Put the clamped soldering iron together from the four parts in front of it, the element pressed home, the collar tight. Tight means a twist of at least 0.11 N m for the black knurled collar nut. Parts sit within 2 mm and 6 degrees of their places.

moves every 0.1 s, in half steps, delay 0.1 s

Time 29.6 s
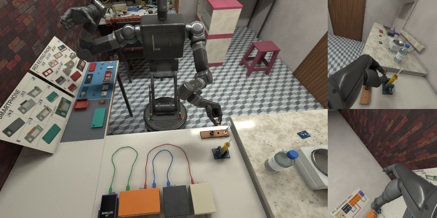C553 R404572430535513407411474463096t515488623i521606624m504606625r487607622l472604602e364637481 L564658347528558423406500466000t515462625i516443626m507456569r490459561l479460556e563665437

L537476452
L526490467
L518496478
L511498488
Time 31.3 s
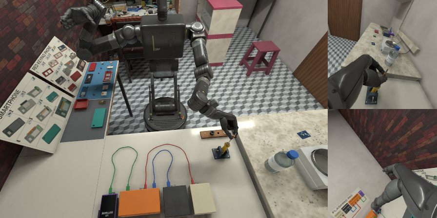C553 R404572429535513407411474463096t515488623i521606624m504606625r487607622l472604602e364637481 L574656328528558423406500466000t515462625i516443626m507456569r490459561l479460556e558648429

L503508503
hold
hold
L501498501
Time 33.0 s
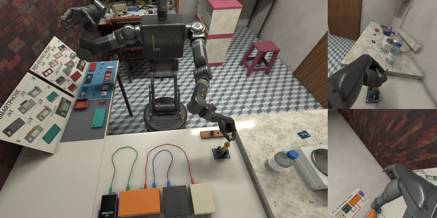C553 R404572429535513407411474463096t515488623i521606624m504606625r487607622l472604602e364637481 L574661328528557423406500466000t515461624i516443626m507456569r490459561l479460556e558650430

L503498503500506500500t500501500i500499500
L503498503500506500500t500501500i500498500
L500498511500506500500t500502500i500498500
L496498521t500503500i499497500
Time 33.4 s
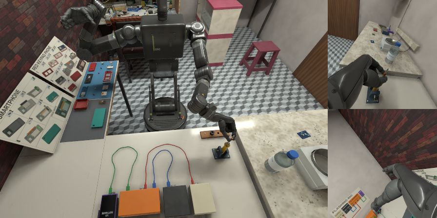C553 R404572429535513407411474463096t515488623i521606624m504606625r487607622l472604602e364637481 L574661328525558422405500470000t515463625i516441626m507456569r490459561l479460556e560653431

L494498541499504501500t500509500i499492500m500500502r500500502l500500501e532538522
L496498554497506500500i499494500r500501503l500501502e543548530
L514500569500510500500m500501503l500501503
L534502577500510500500m499500502r500500502
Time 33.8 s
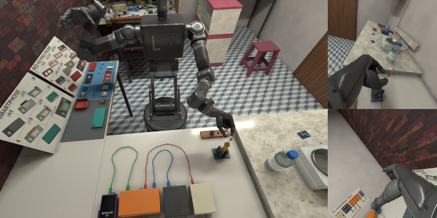C553 R404572429535513407411474463096t515488623i521606624m504606625r487607622l472604602e364637481 L573661337522557421404500473011t515471625i515435626m507456571r490460563l478460557e568662437

L550510587500512500500m499500502r500500502
L554524591500512500500m500499502l501500501
L553544587500514500500e584554586
L548562577500514500500m500500501r500500501e577548590
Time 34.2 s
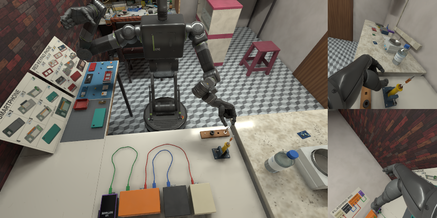C553 R404572429535513407411474463096t515488623i521606624m504606625r487607622l472604602e364637481 L580664352516557419402500481012t515472625i515434626m506457573r490460565l478461559e580672448

L537584557500514500500e559542589
L526596539500512500500e541536581
L516598521500512500500e527528564
L510590507500510500500e515522548
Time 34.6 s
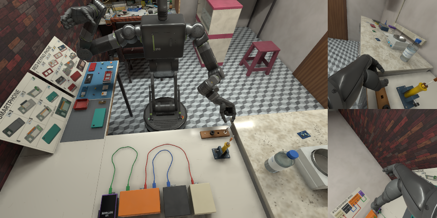C553 R404572430535513407411474463096t515488623i521606624m504606625r487607622l472604602e364637481 L588682365507557418400500491012t515472625i515434626m506456574r490460566l479461559e594682468

L504572490500508500500e501514523
L502554477e493506504
L501534473500502500500
L501518476
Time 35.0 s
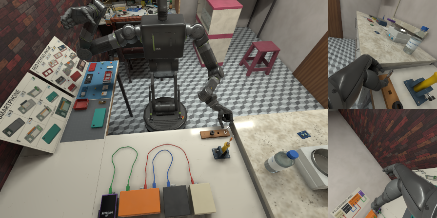C553 R404572430535513407411474463096t515488623i521606624m504606625r487607622l472604602e364637481 L589696362503557418400500496012t515472625i515434626m506456574r490460566l479461559e593684470

L501506484
L503502491
hold
hold
